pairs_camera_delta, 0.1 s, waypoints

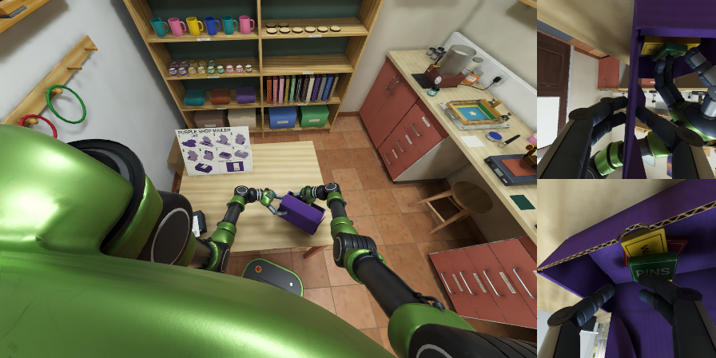R 154 154 1000, -47 63 62, 63 73 -26, 32, tips 0 -25 145, 12 24 146, -12 24 146. L 85 162 906, 80 60 4, 54 -75 38, 9, tips 0 20 143, 12 -6 146, -12 -6 144. Base. Camera 1812, 0 -50 -86

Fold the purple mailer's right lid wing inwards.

R: position x=+0 y=+10 z=+5 rotation rx=+0.2 ry=-0.5 rz=+0.1 grip=+11 thumb thumb_x=+0 thumb_y=+0 thumb_z=+0 index index_x=+0 index_y=+23 index_z=+4 middle middle_x=+0 middle_y=+1 middle_z=+0 | L: position x=-7 y=-12 z=+8 rotation rx=-0.1 ry=+0.0 rz=+0.0 grip=+60 thumb thumb_x=+0 thumb_y=+30 thumb_z=+1 index index_x=+0 index_y=-36 index_z=-1 middle middle_x=+0 middle_y=-31 middle_z=+2 | base forward=+1 left=+0 turn_left=+0.0
